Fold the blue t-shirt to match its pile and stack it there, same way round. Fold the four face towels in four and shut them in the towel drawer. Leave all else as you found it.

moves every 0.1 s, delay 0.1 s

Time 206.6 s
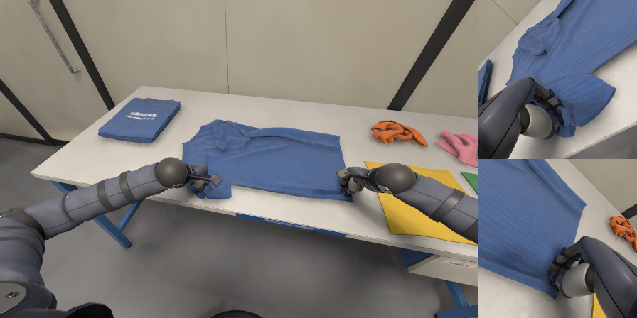C545 R592635346500600500520500598000t515545621i521558625m505556624r488553622l472556610e631577255 L471635349500600500481500402000t516456622i522443625m505445625r487448622l472446609e392594292 E512545

Rt504523488i499483493m500493497l500499500 L499499500r500501500l500501500
hold
hold
hold
R500499500 L501498501
R500498501i500482493 L501495501
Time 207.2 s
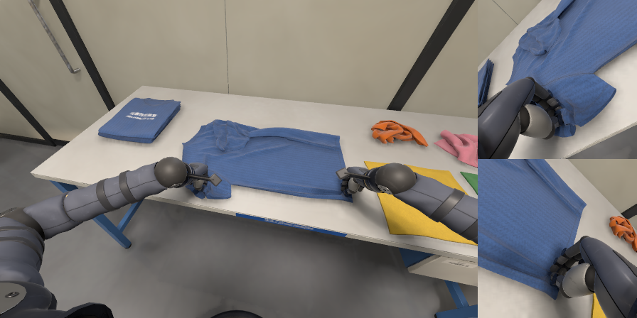C545 R592635346500600500520500598000t514545622i520558625m504556624r488553621l472555610e631577255 L470635349500600500481500402000t514455621i519443625m503445624r487449622l472447609e392594292 E512545

R500497501 L501494502
L501494502
R499498500t504523488r500499500l500499500 L501494502
R500497501 L501494502
R500496502 L501491504
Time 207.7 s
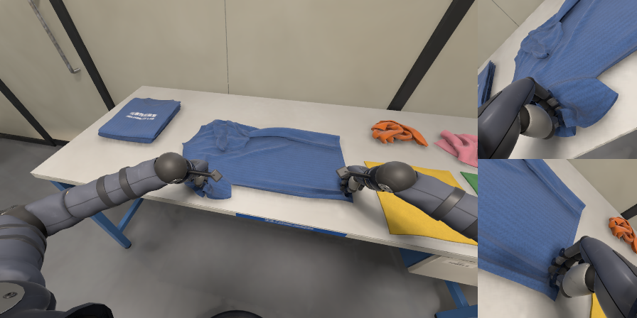C545 R592634347500600500520500598000t515546621i524555625m504556624r488552622l472554610e631577255 L471632351500600500480500402000t514455621i519443625m503445624r487449622l472447609e392593293 E512545

R500496503m501492497 L502487507
R500496503 L502485508
R500496503 L502486508
R500495504m500492497 L503486508
R500495504 L503486508
